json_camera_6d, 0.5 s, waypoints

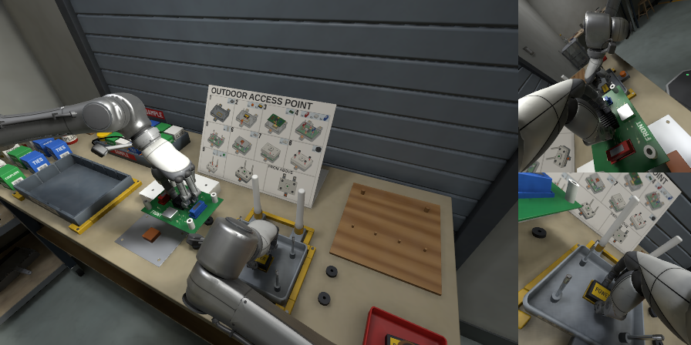R -1 202 615, 6 76 65, 45 -60 66, 18, tips 15 26 134, 17 72 135, 7 49 68, -11 47 60. L -193 64 624, 5 76 64, -89 -26 38, 25, tips 15 -29 134, 26 -70 135, 7 -70 135, -11 -47 60. Base. Camera 573, -6 -76 -64
{"right": {"position": [-0.001, 0.202, 0.615], "rotation": [-0.888, -0.255, 0.382, 0.455, -0.599, 0.659], "gripper": 0.018, "thumb": [0.015, 0.026, 0.134], "index": [0.017, 0.072, 0.135], "middle": [0.007, 0.049, 0.068], "ring": [-0.011, 0.047, 0.060]}, "left": {"position": [-0.193, 0.064, 0.624], "rotation": [-0.460, 0.591, -0.663, -0.886, -0.262, 0.382], "gripper": 0.025, "thumb": [0.015, -0.029, 0.134], "index": [0.026, -0.070, 0.135], "middle": [0.007, -0.070, 0.135], "ring": [-0.011, -0.047, 0.060]}, "base": [0.000, 0.000, 0.000]}

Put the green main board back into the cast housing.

{"right": {"position": [-0.002, 0.203, 0.615], "rotation": [-0.889, -0.254, 0.381, 0.454, -0.598, 0.661], "gripper": 0.026, "thumb": [0.013, 0.020, 0.134], "index": [0.016, 0.079, 0.135], "middle": [0.007, 0.049, 0.069], "ring": [-0.011, 0.047, 0.060]}, "left": {"position": [-0.193, 0.063, 0.624], "rotation": [-0.460, 0.590, -0.663, -0.887, -0.262, 0.381], "gripper": 0.010, "thumb": [0.015, -0.051, 0.127], "index": [0.024, -0.059, 0.131], "middle": [0.006, -0.059, 0.130], "ring": [-0.011, -0.047, 0.060]}, "base": [0.000, 0.000, 0.000]}
